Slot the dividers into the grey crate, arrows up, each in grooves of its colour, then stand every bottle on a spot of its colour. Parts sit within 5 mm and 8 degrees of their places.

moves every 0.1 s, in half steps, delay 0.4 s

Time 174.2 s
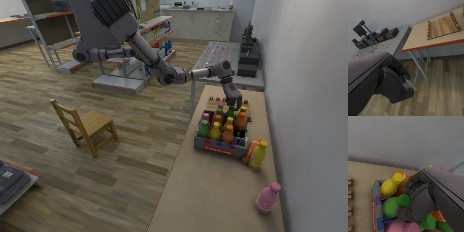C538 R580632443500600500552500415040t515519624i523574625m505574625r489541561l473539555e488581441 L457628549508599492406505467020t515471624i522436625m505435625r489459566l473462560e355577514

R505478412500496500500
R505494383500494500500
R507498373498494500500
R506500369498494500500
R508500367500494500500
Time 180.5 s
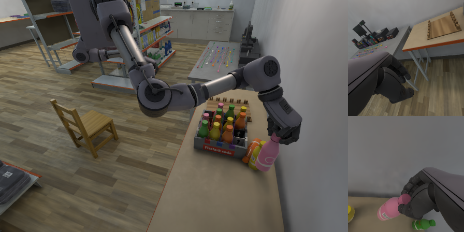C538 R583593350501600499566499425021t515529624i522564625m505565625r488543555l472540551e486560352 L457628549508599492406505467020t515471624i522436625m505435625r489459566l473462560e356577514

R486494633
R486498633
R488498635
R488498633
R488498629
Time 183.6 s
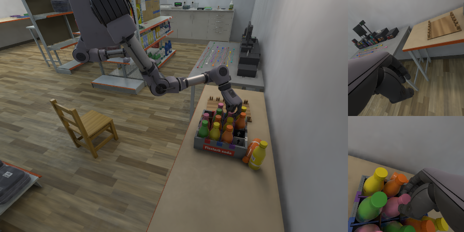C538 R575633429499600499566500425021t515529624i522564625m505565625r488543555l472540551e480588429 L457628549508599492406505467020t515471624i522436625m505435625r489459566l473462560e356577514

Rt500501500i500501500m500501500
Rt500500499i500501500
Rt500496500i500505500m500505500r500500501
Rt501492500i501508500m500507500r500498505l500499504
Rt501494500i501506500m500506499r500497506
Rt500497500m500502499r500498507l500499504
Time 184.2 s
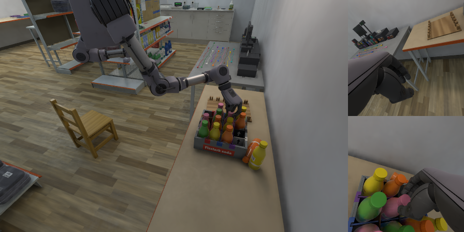C538 R575632429499600499566500425026t514526625i522566625m505567626r488543555l472540551e480588429 L457628549508599492406505467020t515471624i522436625m505435625r489459566l473462560e355577514

R500490500r500499505l500499504
R500468498500498500500t500501500r500500504l500499504
R499452490500492500500l500499503
R496456468500478500500
R493472446500464500500
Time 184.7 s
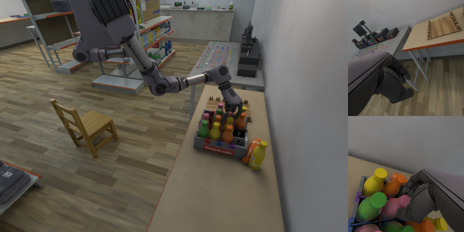C538 R575632429499600499566500425039t515519624i523573626m505574625r489540563l473539555e480588429 L457628549508599492406505467020t515471624i522436625m505435625r489459566l473462560e355577514

R492488428500454500500l500500501
R493496422500448500500
R493498420500444500500
R491500420502444500500
R491500420502444500500
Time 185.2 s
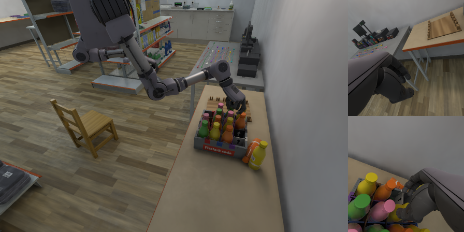C538 R574622421499600499580500439039t515520624i523573625m505574625r489540566l473538559e477590423 L457628549508599491406505467020t515471624i522436625m505435625r489459566l473462560e355577514

R491500422502446500500
R491500420500446500500
R491500418502446500500
R491500418502444500500
R493500418502444500500
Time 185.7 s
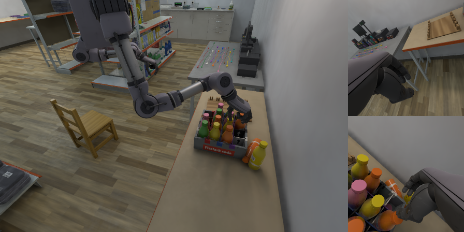C538 R572622401500600499599500486039t515520624i523573625m505574625r489540566l473538560e470590388 L457628549508599491406505467020t515471624i522436625m505435625r489459566l473462560e355577515

R493500420502446502500
R493500418502446502500
R493500416502446500500
R493500416500446500500
R495498418500448500500
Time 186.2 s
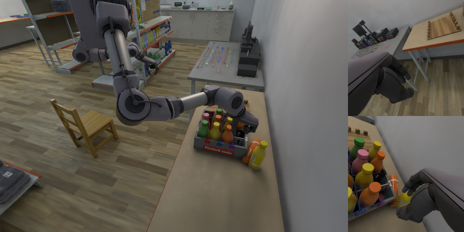C538 R570622380500600499593500537039t515520624i523573625m505574625r489540566l473538560e469567351 L457628549508599491406505467020t515471624i522436625m505435625r489459566l473462560e355577515

R495496422502446502500
R493498422502444502500
R492500430502448500500
R493502444500460500500
R494502462500472502500
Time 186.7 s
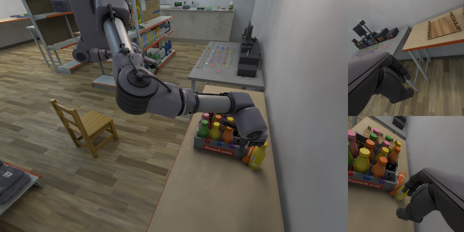C538 R568622358500600499564501577039t515520624i523573625m505574625r489540566l473538560e477546339 L457628549508599491406505467020t515471624i522436625m505435625r489459566l473462560e355577514

hold
hold
R498502500
hold
hold
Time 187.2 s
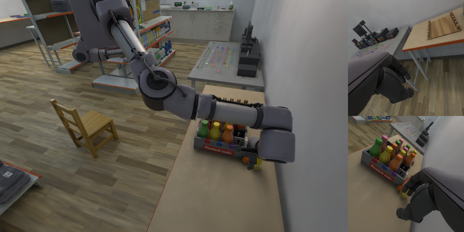C538 R566622343501600501533499594038t515520624i523573625m505574625r489540566l473538560e490550347 L457628549508599492406505467020t515471624i522436625m505435625r489459566l473462560e355577514

hold
hold
R498502500
hold
R500500500
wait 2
B498494495
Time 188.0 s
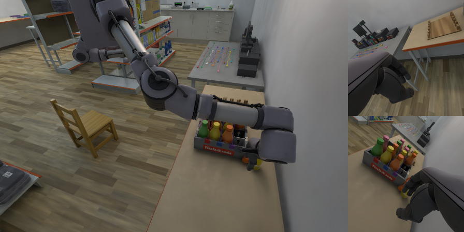C538 R566622343500600500533500595038t515520624i523573625m505574625r489540566l473538560e490550348 L457628549508599492406505467020t515471624i522436625m505435625r489459566l473462560e355577514

B494480485
B490465473
B486453464
B485448461
B485449462
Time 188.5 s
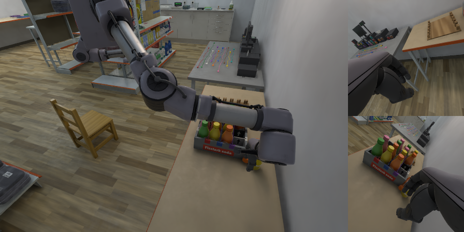C538 R565623341500600500533500594038t515520624i523573625m505574625r489540566l473538560e490550347 L458628548508599492405505468020t515471624i522436625m505435625r489459566l473462560e356577514

B488459468
B492472478
B497488490
hold
hold
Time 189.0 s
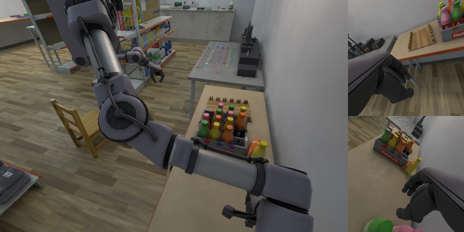C538 R550622296500600500545500589038t515520624i523573625m505574625r489540566l473538560e477550315 L470628515507599490402505481020t515471624i522436625m505435625r489459566l473462560e364577497

hold
hold
hold
hold
hold
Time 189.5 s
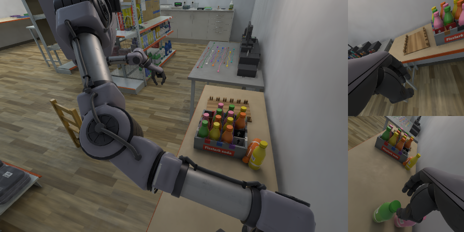C538 R546622289500600500548500588038t515520624i523573625m505574625r489540566l473538560e472550305 L472628509507599490402505483020t515471624i522436625m505435625r489459566l473462560e366577492

R498514498
R494528496
R496534498
R498532498t500502500i500498500m500499500
R500536498t500505500i499495500m500496500
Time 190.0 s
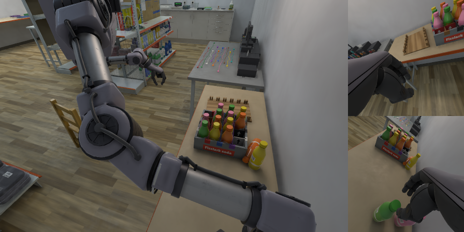C538 R546622288500600500548500588038t515520624i523573625m505574625r489540566l473538560e472550306 L472628509507599490402505483020t515471624i522436625m505435625r489459566l473462560e366577492

R500538500i499495500m500496500
R502526502t500504500i499494500m500496500
Rt500504500i499494500m500496500
R500500498t500504500i499494500m500496500
Rt500499500i500499499m500496500
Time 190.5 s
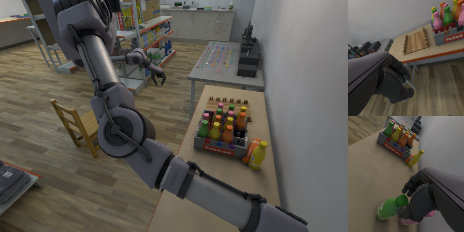C538 R545632287500600500548500588033t515523624i523570626m505571625r489540566l473538560e477554310 L472628509507599490402505483020t515471624i522436625m505435625r489459566l473462560e366577492

Ri500500499m500496500
Rm500498500
Rt501514497i499492499m500496499r500500499l500500499
Rt502524493i499487497m500492496r500500497l500500497
Rt502523493
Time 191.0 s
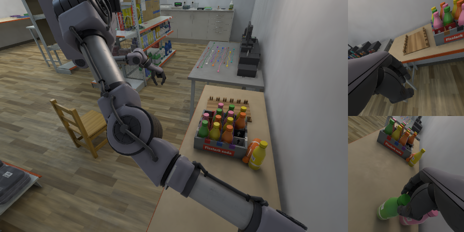C538 R545634288500600500548500588026t515525625i522565625m505566625r489540566l473538560e480555313 L472628509507599490402505483020t515471624i522436625m505435625r489459566l473462560e366577492

R500490500t502523493i499487496m500490496r500500497l500500497
R500476502t502523493m500490496r500500497l500500498
R502446506500502500500t503525491i499486495m500489495l500500498
R507418520500504500500t504528490i499484495m500488495r500500497l500500498
R517404545500506500500t504531488i499483494m500486494l500501498
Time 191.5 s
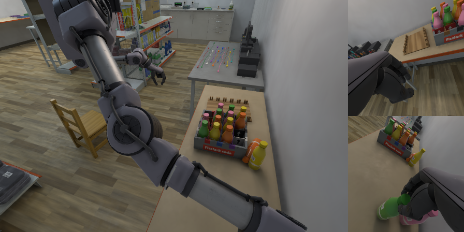C538 R545634288500600500548500588022t515527624i522564626m505565625r489540563l473538557e480555313 L472628509507599490402505483020t515471624i522436625m505435625r489459566l473462560e366577492

R524404573500508500500r500501497l500501498
R530418598502510500500l500501498
R535434614502514500500i499482494l500501498
R537454620502516500500r500501499
R539464624502516498500
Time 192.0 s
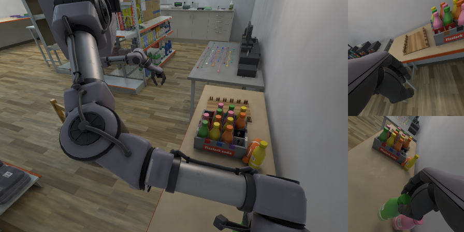C538 R546619292500600499550501586021t514528624i522564626m505565625r489540559l473538554e467547302 L472628509507599490402505483020t515471624i522436625m505435625r489459566l473462560e366577492

R541476626502516498500
R543482626502516498500r500501499l500501499
R543490626502516500500
R542494630502516500500
R542498630500516498500
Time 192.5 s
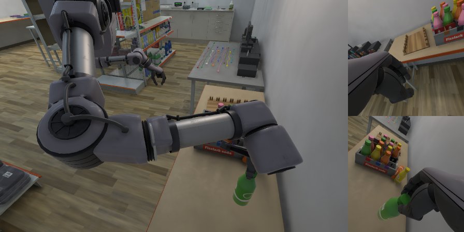C538 R556602324500600499561501579021t514528624i522564626m505565625r488542556l472539551e463542298 L472628509507599490402505483020t515471624i522436625m505435625r489459566l473462560e366577492

R541498626498514498500
R541498626500514500500
R541500624500516500500
R539502626498516500500
R540502628498516500500
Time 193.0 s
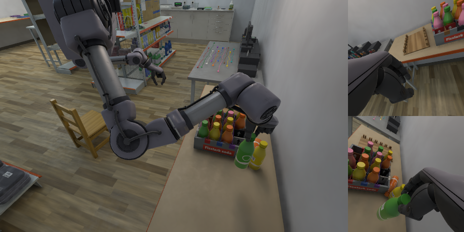C538 R567601358500600500572500569021t514528624i522564626m505565625r488543556l472540550e473572325 L472628509507599491402505483020t515471624i522436625m505435625r489459566l473462560e366577492

R541504626500516498500
R539506618500514498500
R530510592498510500500
R520512565498506500500
R510508533
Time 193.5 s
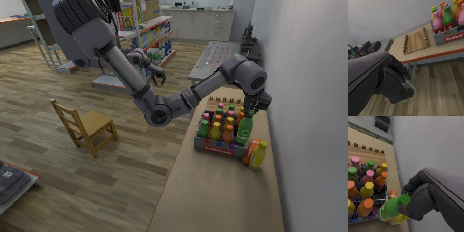C538 R578601392499600501582500558021t514528624i522564626m505565625r488543556l472540550e485584369 L472628509507599491402505483020t515471624i522436625m505435625r489459566l473462560e366577492

R505502510500502498500
hold
hold
hold
hold
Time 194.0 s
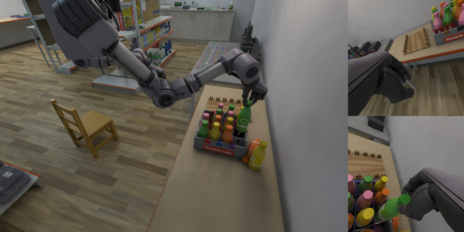C538 R584604410499600500585501552021t514528624i522564626m505565625r488543556l472540550e489580392 L472628509507599490402505483020t515471624i522436625m505435625r489459566l473462560e366577492

hold
R502498500
hold
Rt505530489i498481493
hold
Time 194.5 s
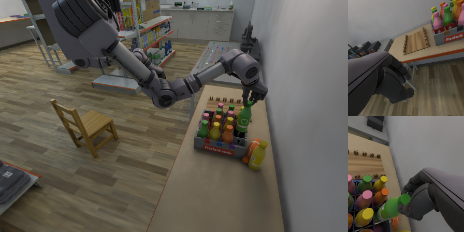C538 R584604410500600500586500552021t514528624i522564626m505565625r488543556l472540550e488580392 L472628509507599490402505483020t515471624i522436625m505435625r489459566l473462560e366577492

hold
R500516502502500500500
R500536502504500500500
R498566500
R500584500
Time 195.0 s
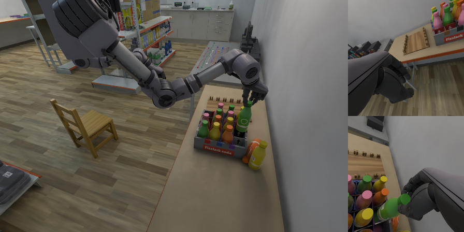C538 R584604410500600500586500552021t515528624i522564626m505564625r488543556l472540550e488580392 L472628509507599490402505483020t515471624i522436625m505435625r489459566l473462560e366577492

R500594500
R500594500
R500572500
R500544500
R502518500
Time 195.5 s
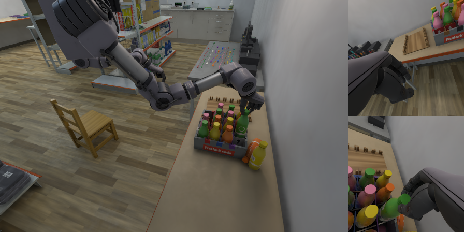C538 R584619410500600502585499552021t515528624i522564626m505564625r488543556l472540550e486582391 L472628509507599490402505483020t515471624i522436625m505435625r489459566l473462560e366577492

R500504500
hold
hold
R500498500t501516496i499490497m500493498
R500496500t501500500i500499500m500499500
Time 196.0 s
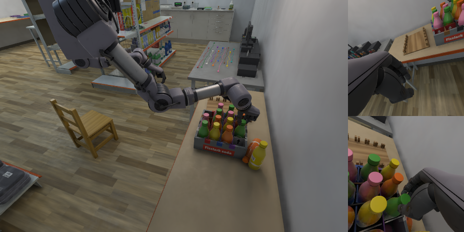C538 R584633410500600502586499552021t515528624i522564626m505564625r488543556l472540550e485583390 L472628509507599490402505483020t515471624i522436625m505435625r489459566l473462560e366577492

Rt500499500i500501500m500501500
hold
Rt500501500i500501500m500501500
Rt500500499i500501500m500501500
Rt500496499i500505499m500505499r500500501
Rt500492499i501510499m500510499r500498505l500499504
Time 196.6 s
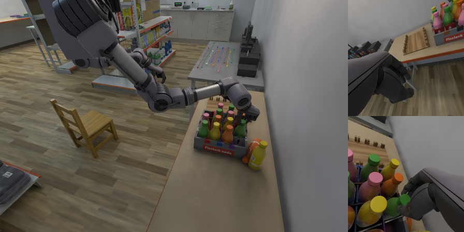C538 R584632410500600502586499552025t516525625i522565626m505565625r488543556l472540550e484583390 L472628509507599490402505483020t515471624i522436625m505435625r489459566l473462560e366577492

Rt500494500i501507499m500507500r500499505
Rt500498501i500503500r500499505l500499504
R500488498m500499501r500499505l500499504
R500466494m500499500r500499505l500499504
R497454476500502500500l500499504
R493464446500504500500l500499502
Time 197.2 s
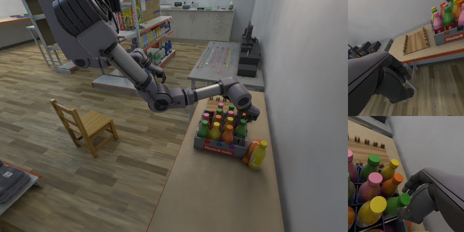C538 R584632410500600502586499552038t515520624i523573625m505573625r488541559l472540553e484583390 L472628509507599490402505483020t515471624i522436625m505435625r489459566l473462560e366577492

R489480413500506500500
R485492385500508502500
R484498371500510502500
R484500367500510500500
R484500367500510500500
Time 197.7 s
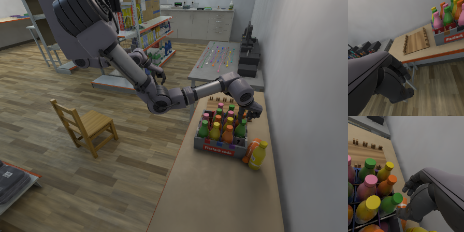C538 R584624405500600502586499551039t515520625i523574625m505574625r489540566l473538559e484584386 L472628509507599490402505483020t515471624i522436625m505435625r489459566l473462560e366577492

R484500367498510500500
R484500369498512500500
R484500369500512500500
R484500367500510500500
R484500365500510500500
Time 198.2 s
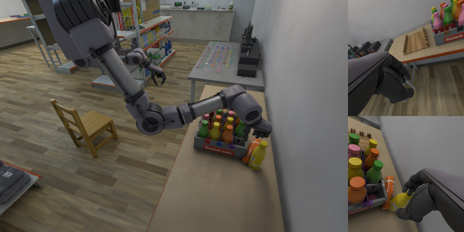C538 R579623372500600502590499543039t515520625i523574625m505574625r489540566l473538559e478586359 L472628509507599490402505483020t515471624i522436625m505435625r489459566l473462560e366577492

R482502367500510500500
R482502369498510500500
R484502367498510500500
R484502369500510500500
R484502371500512500500
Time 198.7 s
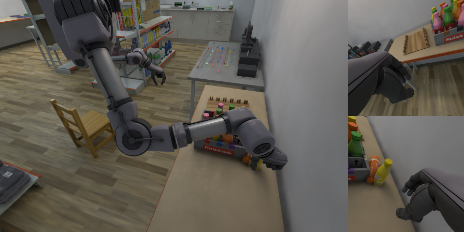C538 R575623336500600501594500534039t515520625i523574625m505574625r489540566l473538559e472577331 L472628509507599490402505483020t515471624i522436625m505435625r489459566l473462560e366577492

R484506371498512500500
R487508387498508500500
R489512413498506500500
R493512446
R497508476
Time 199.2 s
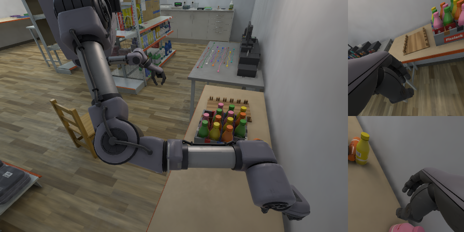C538 R570624301500600501597500525039t515520625i523574625m505574625r489540566l473538559e470563314 L472628509507599490402505483020t515471624i522436625m505435625r489459566l473462560e366577492

hold
hold
hold
R500512500500502500500
R502524500t500503500i500499500m500499500
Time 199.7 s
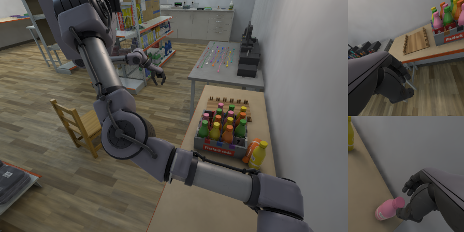C538 R568626281500600500598500520039t515520625i523574625m505574625r489540566l473538559e477558313 L472628509507599490402505483020t515471624i522436625m505435625r489459566l473462560e366577492

R502536502t500506500i500495500m500495500
R502536500
R500524500t500505500i500495500m500495500
R500508500t499505500i500495500m500495500
Rt499505500i500495500m500495500
